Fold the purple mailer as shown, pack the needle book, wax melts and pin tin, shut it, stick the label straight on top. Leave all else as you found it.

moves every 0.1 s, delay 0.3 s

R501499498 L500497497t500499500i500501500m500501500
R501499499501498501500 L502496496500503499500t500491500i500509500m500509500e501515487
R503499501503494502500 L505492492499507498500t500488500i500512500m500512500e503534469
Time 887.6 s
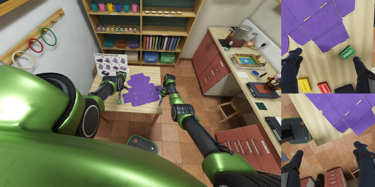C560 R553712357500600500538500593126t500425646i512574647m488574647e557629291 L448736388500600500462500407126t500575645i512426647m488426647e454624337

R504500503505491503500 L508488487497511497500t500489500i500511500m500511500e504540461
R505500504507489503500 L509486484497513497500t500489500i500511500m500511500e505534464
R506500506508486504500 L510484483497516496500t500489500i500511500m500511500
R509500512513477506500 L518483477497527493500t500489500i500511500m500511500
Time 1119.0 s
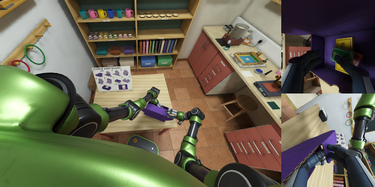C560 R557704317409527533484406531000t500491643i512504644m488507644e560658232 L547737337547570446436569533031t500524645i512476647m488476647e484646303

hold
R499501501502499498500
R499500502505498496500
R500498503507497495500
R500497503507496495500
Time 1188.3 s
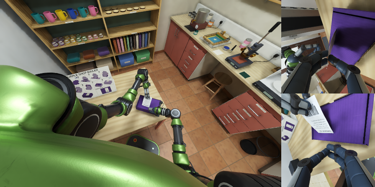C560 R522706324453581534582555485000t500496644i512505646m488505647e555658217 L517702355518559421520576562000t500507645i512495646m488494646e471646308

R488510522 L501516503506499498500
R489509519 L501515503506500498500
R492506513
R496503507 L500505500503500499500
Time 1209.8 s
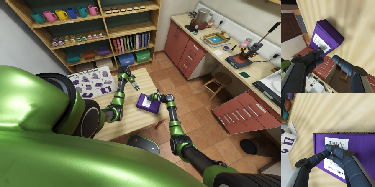C560 R520713360453581535582555482000t500497639i512498644m488499643e557654253 L492696378551577461487551585021t500520645i512481646m488481647e457652299

R501521500
R501517499m500503501
Rt500499501m500505502
Rt500498501m500508504
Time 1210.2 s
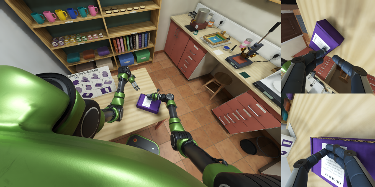C560 R521718362453581535582555482000t500489644i512503646m488504646e557652258 L492696378551577461488551585021t500520645i512481646m488481647e457652298

Rt500506497i500495498m500502501
Rt500517490i500487493m500495497
Rt500525484i500482489m500489493
Rt500517490i500488493m500495497
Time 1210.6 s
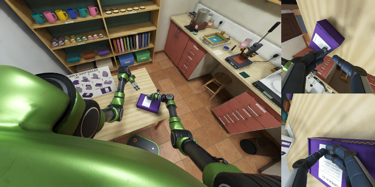C560 R521719363453581535582555483000t500486645i512502645m488496642e558651261 L492696378550577461487551585021t500520645i512481646m488481647e457652300

Rt500508496i500496498m500501501
Rt500501500i500501501m500506504
Rt500495502i500506503m500511506
Rt500494502i500507503m500512506
hold
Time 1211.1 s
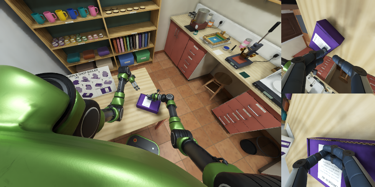C560 R521720363454582535582554482000t500491641i512496642m488493640e557651261 L492696378550577461487551585021t500520645i512481646m488481647e457652299

Ri500503501
hold
Rt500502499i500500501m500510504
Rt500513494i500492496m500502500
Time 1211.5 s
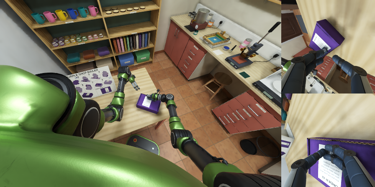C560 R521720363454581535582554482000t500485643i512501644m488494641e558651261 L492696378550577461487551585021t500520645i512481646m488481647e457652299

R497501497t500513494 L498498500t500508500i500492500m500493500
R497490497t500500499i500507500m500515505 L492495502t500514500i500486500m500486500
R498479497t500481503i500526504m500527507 L485491503
R502472496t500473504i500532504m500539507 L480488504t500508500
R509470493t500478503i500528502m500531503 L479487503i500496500
R520475487m500518500 L479488503
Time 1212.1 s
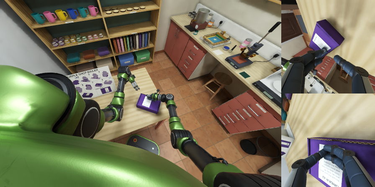C560 R521719363454582535582554482000t500489641i512498643m488496641e557651260 L492695378550577461487551585033t500526645i512476646m488476647e457652299

R532479482t500497500 L482490502
R546480475i500503500 L488493502
R555479471t500501500
R561478467m500499500
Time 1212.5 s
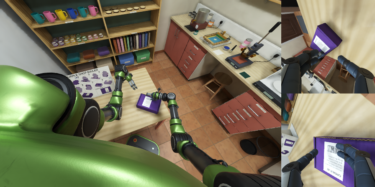C560 R523711361454581535582554482050t500465645i512530647m488533647e558653254 L485692379551577461488551585049t500534645i512467646m488467647e455652300

R563478466
R564477465
R560478467t500501500
R552482472
